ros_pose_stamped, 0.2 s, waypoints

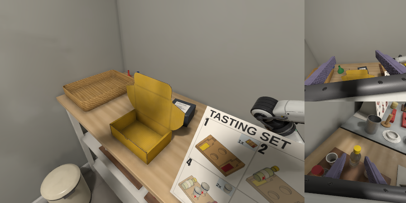R 440 -527 72, -28 -72 -64, -93 36 0, 58. L 453 138 592, 77 -57 -27, -59 -81 3, 128. Base. Camera 159 1 500, 83 1 -56, 1 -100 0
right_pose: {position: {x: 0.4398, y: -0.5268, z: 0.0718}, orientation: {x: 0.515, y: -0.745, z: 0.239, w: 0.350}}
right_gripper: {position: 0.0579}
left_pose: {position: {x: 0.4528, y: 0.1380, z: 0.5919}, orientation: {x: 0.760, y: -0.237, z: 0.572, w: 0.198}}
left_gripper: {position: 0.1280}
base: {forward: 0.0000, left: 0.0000, turn_left: 0.000}

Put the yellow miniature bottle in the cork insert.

right_pose: {position: {x: 0.4398, y: -0.5268, z: 0.0718}, orientation: {x: 0.514, y: -0.747, z: 0.241, w: 0.347}}
right_gripper: {position: 0.0457}
left_pose: {position: {x: 0.4529, y: 0.1383, z: 0.5919}, orientation: {x: 0.760, y: -0.237, z: 0.572, w: 0.198}}
